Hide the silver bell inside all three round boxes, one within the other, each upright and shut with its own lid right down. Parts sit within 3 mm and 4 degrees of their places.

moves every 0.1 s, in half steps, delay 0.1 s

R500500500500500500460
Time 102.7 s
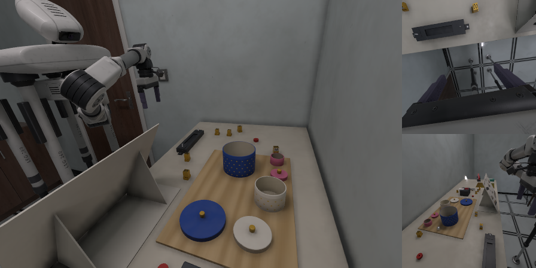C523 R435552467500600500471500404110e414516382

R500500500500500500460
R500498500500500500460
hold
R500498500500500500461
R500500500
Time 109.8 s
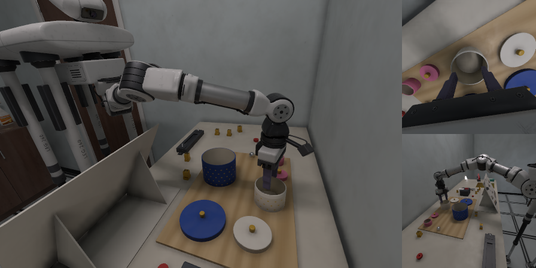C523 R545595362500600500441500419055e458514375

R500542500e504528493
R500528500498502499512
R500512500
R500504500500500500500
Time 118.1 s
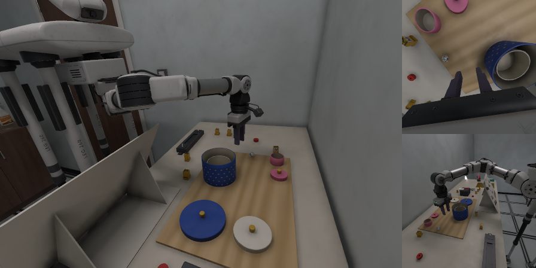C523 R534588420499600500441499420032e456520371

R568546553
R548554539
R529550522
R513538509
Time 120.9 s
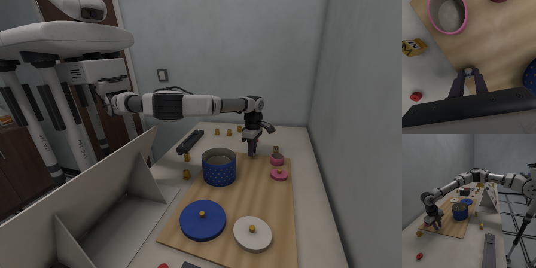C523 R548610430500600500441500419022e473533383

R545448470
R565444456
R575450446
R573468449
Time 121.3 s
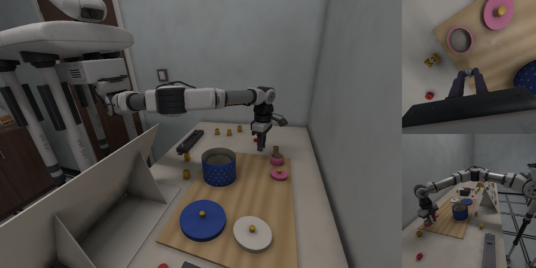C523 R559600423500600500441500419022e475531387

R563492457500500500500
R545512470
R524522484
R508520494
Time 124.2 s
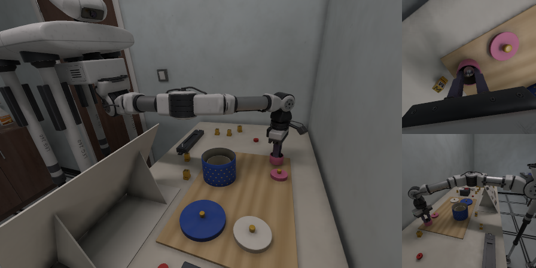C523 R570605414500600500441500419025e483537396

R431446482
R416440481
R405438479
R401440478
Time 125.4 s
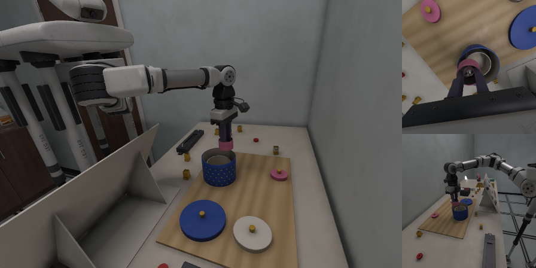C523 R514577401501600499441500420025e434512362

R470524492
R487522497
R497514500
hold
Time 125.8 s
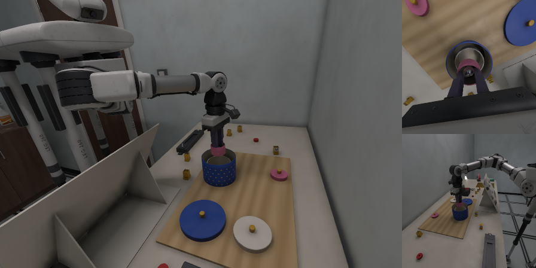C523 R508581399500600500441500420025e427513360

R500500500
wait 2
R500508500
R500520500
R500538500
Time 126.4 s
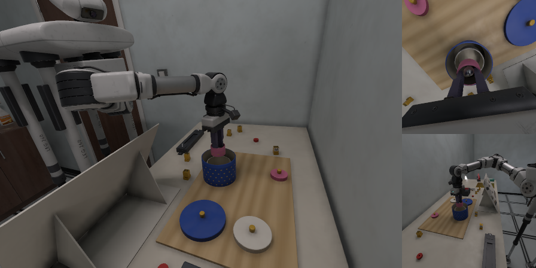C523 R508582399500600500441500420025e427514360

R498554499
R498570499
R500578500
R500570500
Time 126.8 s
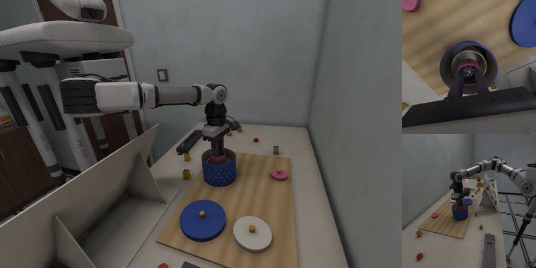C523 R508592399500600500441500420025e428519359

R500556500
R500538500
R500524500
R500510500
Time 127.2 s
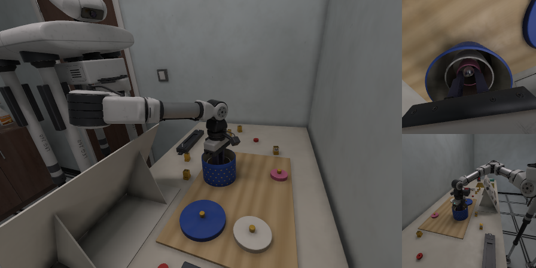C523 R508605399500600500441500420025e430525358

hold
R500502500500500500497
hold
hold
hold
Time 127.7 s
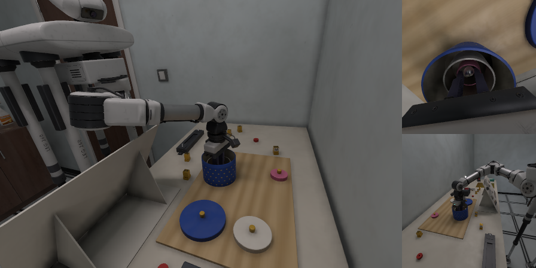C523 R508606399500600500441500420025e430526358

hold
hold
R500496500
R501484498
R501466498500500500508
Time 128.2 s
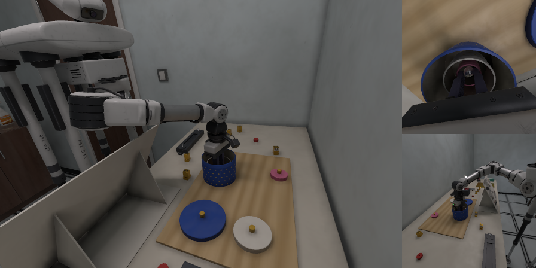C523 R508606399500600500441500420022e430526358

R500438500
R500418500498500499500
R507416498497500497500
R518432497497500497500
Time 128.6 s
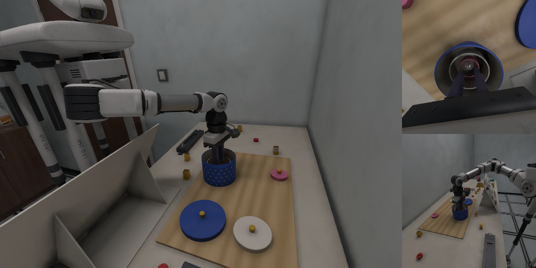C523 R508595399501600500441500420030e429520359

R552456495498500496500
R586478489497500495500
R608500488
R614514487497500497500
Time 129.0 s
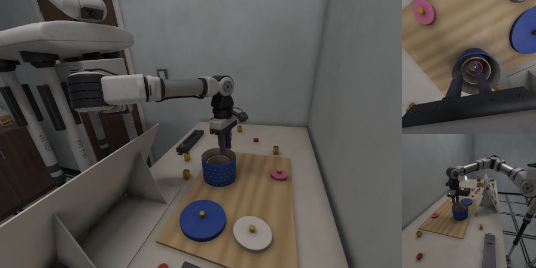C523 R518584398504600498441500420030e434516361

R615524486497500495500
R614532485497500495500
R612538486497500495500
R607542486495500496500
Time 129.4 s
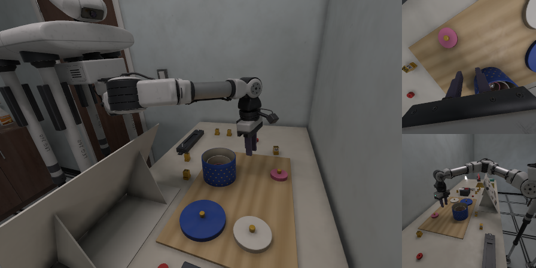C523 R541588395506600496441500420030e453521369

R591544489495500493500
R572542490495500493500
R545534494
R525526495497500497500
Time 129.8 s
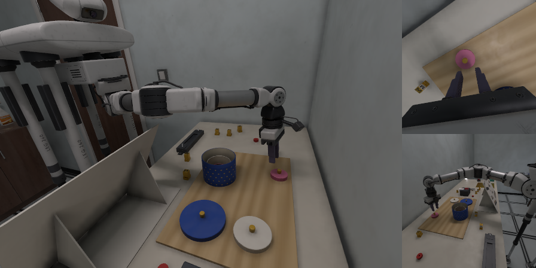C523 R560596393509599494441500420030e467529378

R510516498
hold
hold
hold
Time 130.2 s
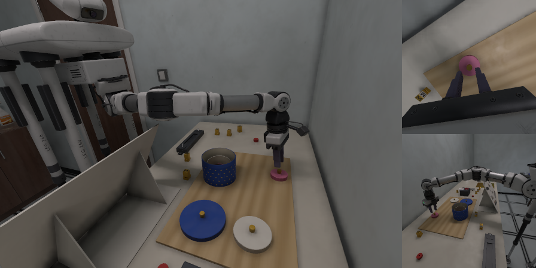C523 R564600393510599492441500420030e470531380

hold
R501510498
R501522498
R500540500
R500550500
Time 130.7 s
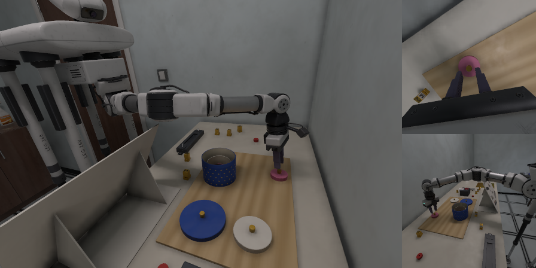C523 R564602392510599492441500420030e470532380

R500546500
R500530500
R500514500
R500512500500500500483
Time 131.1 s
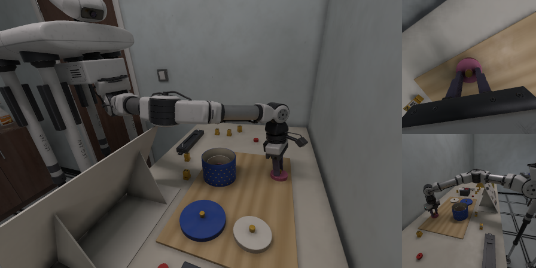C523 R564609392510599492441500419029e470536380

hold
hold
hold
hold
hold
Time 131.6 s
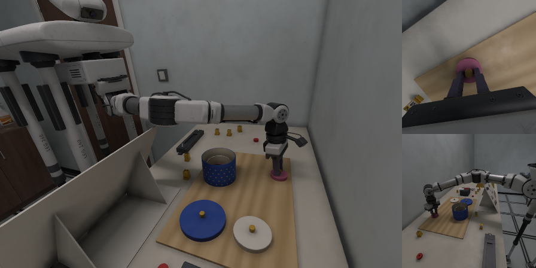C523 R564609392510599492441500420018e470536381

hold
hold
R498504499500500500497
R496492499500500500497
R480468501500500500497
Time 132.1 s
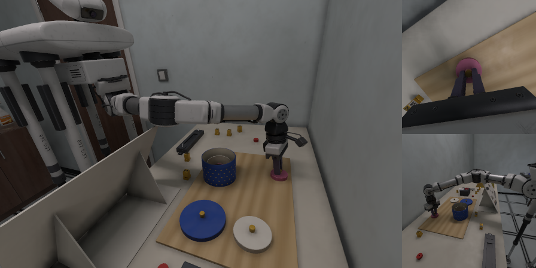C523 R564609393510599492441500420015e470536380

R459436504
R437420509
R420422510
R410428512
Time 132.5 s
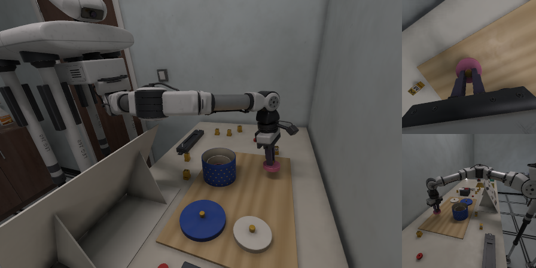C523 R554597394511599492441500420015e463529375

R405432513500500500500
R399438513
R396444513
R393454514
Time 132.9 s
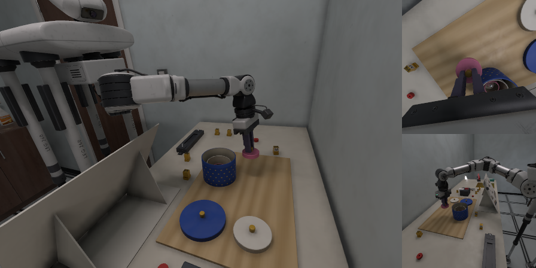C523 R534584396511599492441500420015e447518366

R393464514
R402484513
R420506510
R447522507
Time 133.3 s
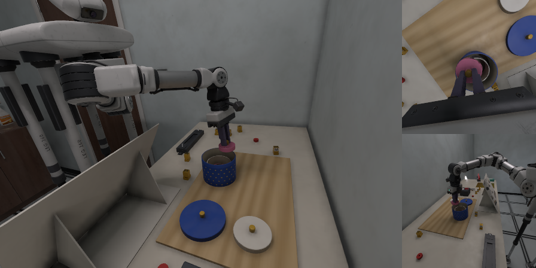C523 R514578399511599492441500420015e429511361

R473528503
R490522502
hold
hold
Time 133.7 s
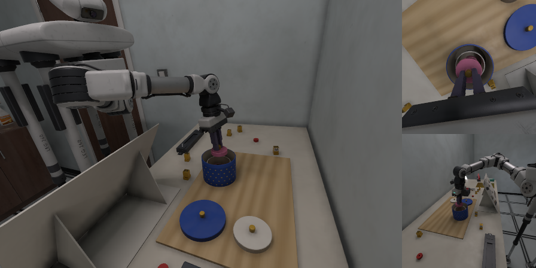C523 R508583399511599493441500420015e424512360

hold
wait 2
R500510500
R498522499
R497542500
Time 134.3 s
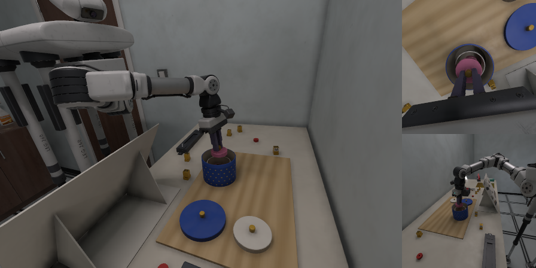C523 R508584399510599493440500420015e424512360

R496556502
R496562502
R496558502
R499546502498500499500
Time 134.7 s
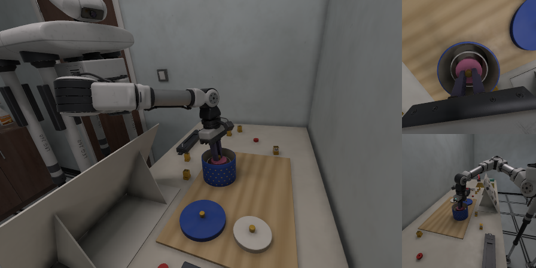C523 R507595400510599493441500420015e425517358

R500532500
R500524500
R500518500
R500510500
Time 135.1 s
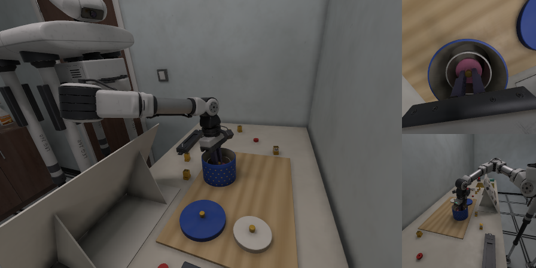C523 R507602400511599492441500420015e427521358

hold
hold
R501504498500500500515
hold
hold
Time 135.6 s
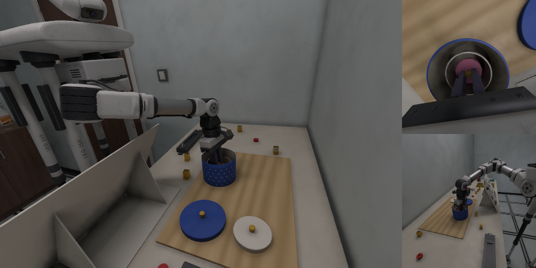C523 R507602400511599492441500420015e427521358

hold
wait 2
R500498500
R498484499
R498458499
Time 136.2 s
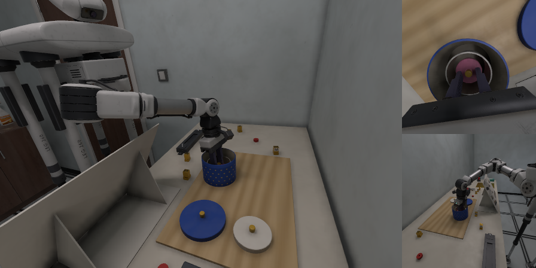C523 R507602400511599492441500420030e427521358

R500432500
R502426494502500501500
R504438480
R511458451
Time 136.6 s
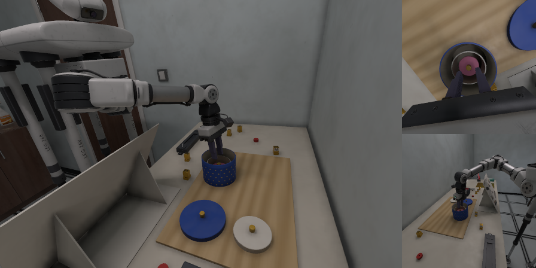C523 R507589399510599493441500420030e425515359

R518474421
R524486399502500501500
R527494389
R527500386
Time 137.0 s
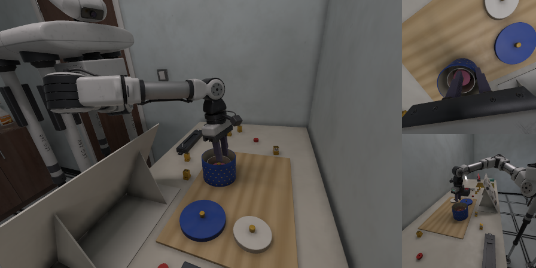C523 R512584382510599493441501420030e421515358

R527506386
R526512388499500502500
R527518389
R526526390500500500500
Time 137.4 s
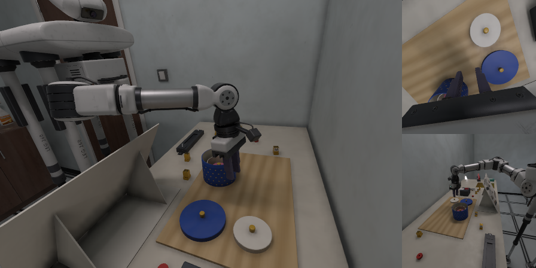C523 R517585359509599493441500420030e422519357

R528536394500500500500
R523546409
R518552431500500500500
R511548457
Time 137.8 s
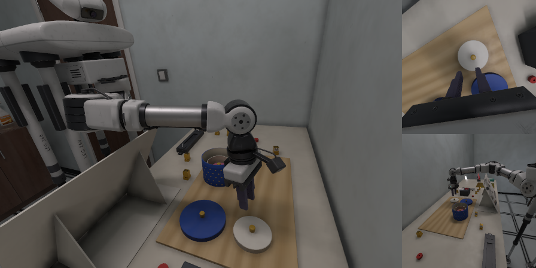C523 R523593338508599494441500420030e428526357

R505538478
R502524494
hold
R502502501
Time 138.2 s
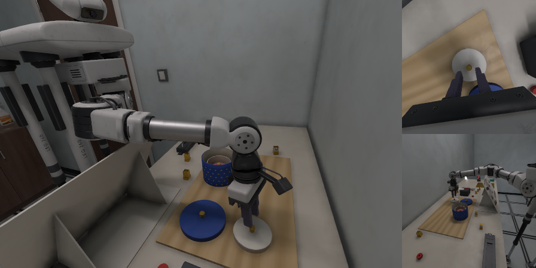C523 R524600334509599494441500419030e431532357

hold
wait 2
R503508497
R504518495
R504534498
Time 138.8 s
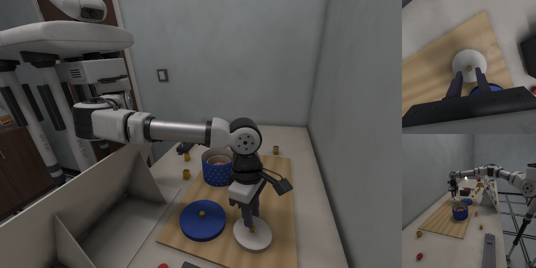C523 R524601334509599494441500420030e431532357

R502542501
R500538500
R498524499
hold
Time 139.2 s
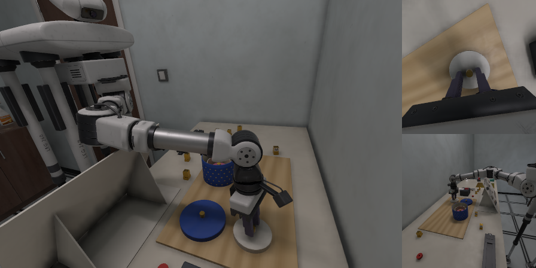C523 R524608334509599494441500419030e432536357

R500504500
hold
R500500500500500500483
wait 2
R500500500
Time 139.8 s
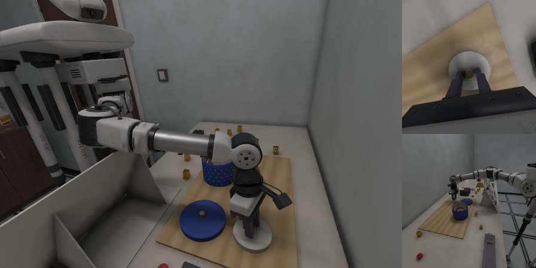C523 R524609334509599494441500419030e432536357

hold
R500500500500500500497
R500494503
R498482506
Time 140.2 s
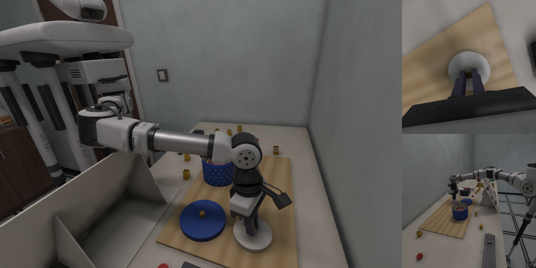C523 R524609334509599494441500419015e432536357

R495466522
R489450546
R485440569
R481438584
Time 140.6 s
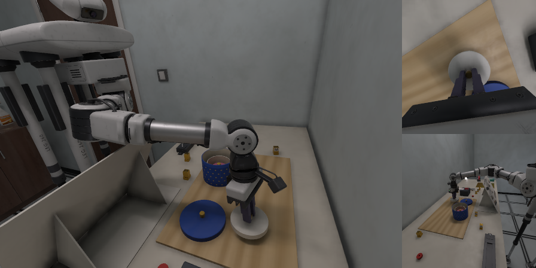C523 R523601340509599494441500420015e429532357

R478442592
R479444595
R479448598
R478450599
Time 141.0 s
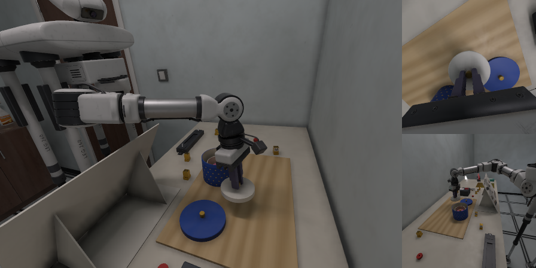C523 R518589359509599494441500420015e423523357

R475454603
R476458604
R476466604
R476476604
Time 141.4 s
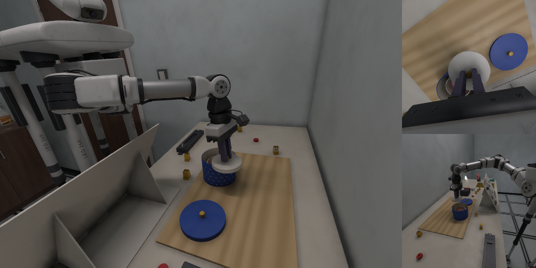C523 R513580380509599494441500420015e421515358

R479492595
R483510578499500502500
R488522551
R495526524
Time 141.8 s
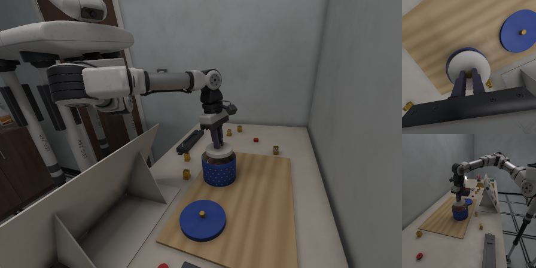C523 R509580398508599493440499420015e423511360

R498520509
hold
hold
hold
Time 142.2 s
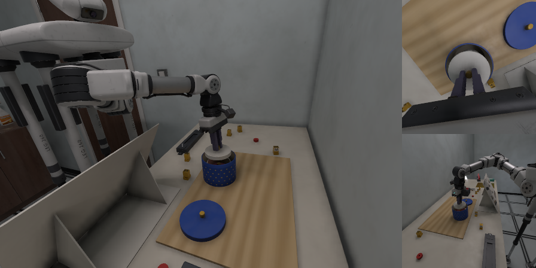C523 R508583400508599493440500420015e425512360

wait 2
R501510498
R501522498
R501536498
R501544498
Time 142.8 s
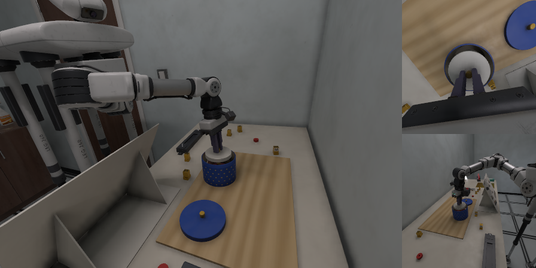C523 R508586399508599493440500420015e425513360

R501542498
R500532500
R500524500
R500518500
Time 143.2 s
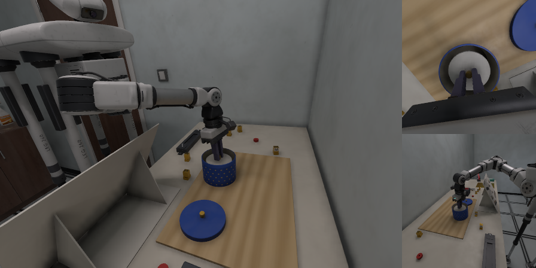C523 R508594399508599494440500420015e427517359

R500512500
R500504500
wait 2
R500504500500500500515
hold
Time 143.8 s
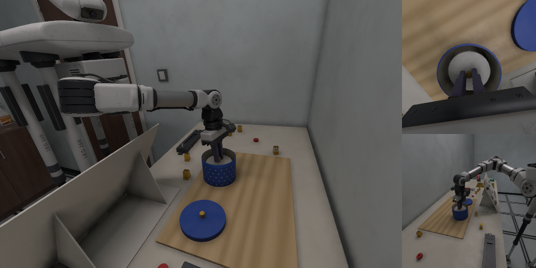C523 R508595399508599493440500420015e427518359

hold
hold
hold
hold
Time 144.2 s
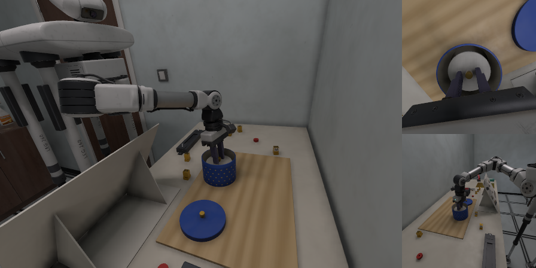C523 R508596399508599493440500420030e427518359

R500492500
R500478500
R498464496
R495458485502500501500
R486462464503500503500
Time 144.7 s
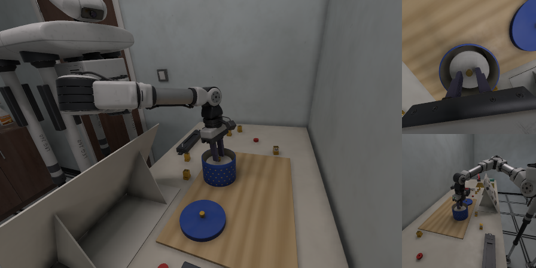C523 R508592399508599493441500420030e426516359

R477474432505500504500
R468486406
R461494392503500505500
R459502388503500505500
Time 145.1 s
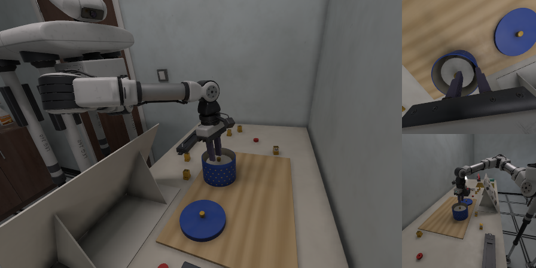C523 R504586387507600496440501420030e416515357

R461510389503500505500
R461520392502500504500
R462530394502500504500
R468542409502500504500
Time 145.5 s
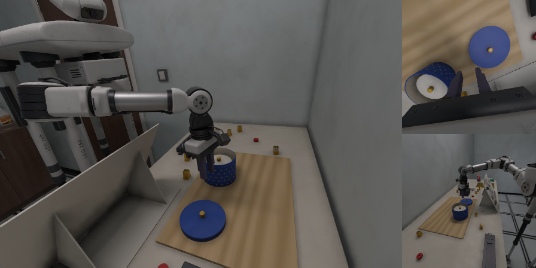C523 R496587364503600498441500420030e405518356

R475552431502500504500
R486550459502500504500
R493538481
R498522496
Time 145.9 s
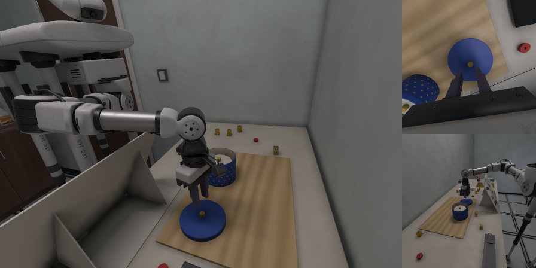C523 R491597349500600500441500420030e402525355

R500510500
R500502500500500500500
hold
hold
Re505476504
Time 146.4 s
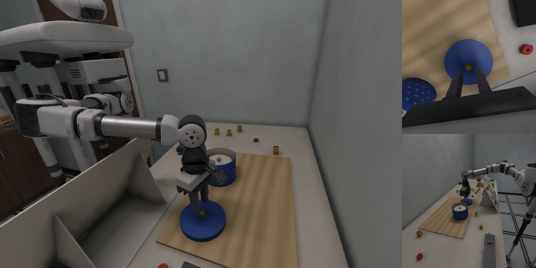C523 R491600348500600500441500420030e402526354

R502500501e512446510
Re521428515
Re523424520
Re526426522
